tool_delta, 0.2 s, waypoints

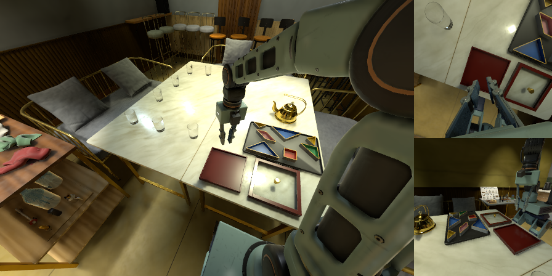R 85 456 402, 0 100 0, 96 0 26, 22. Base. Camera 677, 0 74 67, 100 0 0

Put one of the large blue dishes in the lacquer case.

R508530509500501468500 B500500500
